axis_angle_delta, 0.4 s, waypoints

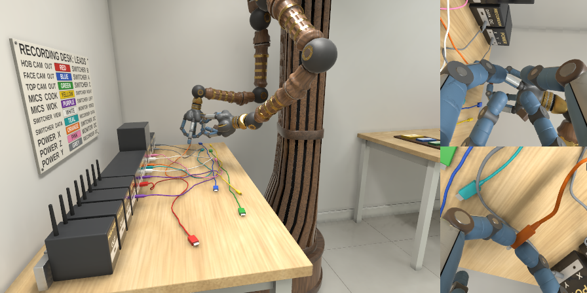R 508 -72 91, 20 3 -98, 98 4 20, 7, tips 0 -10 162, 115 0 177, 0 17 161, -115 0 177. L 390 165 207, 85 -50 -15, 45 56 69, 31, tips 0 25 179, 26 0 179, 0 -26 179, -26 0 179. Base. Camera 222 1488 436, 7 -97 -25, -100 -6 -3

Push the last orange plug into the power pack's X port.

right position: -0.1 1.1 2.8; rotation: 0.21 -0.68 0.70 25.1; gripper: 0.0; thumb: 0.0 0.5 -0.4; index: 0.0 0.0 0.0; middle: 0.0 -0.8 -0.6; ring: 0.0 0.0 0.0
left position: 0.0 0.0 0.0; rotation: 0.74 0.50 0.45 0.1; gripper: 3.2; index: 0.0 0.0 0.0; middle: 0.0 0.0 0.0; ring: 0.0 0.0 0.0
base: 0.0 0.0 0.0
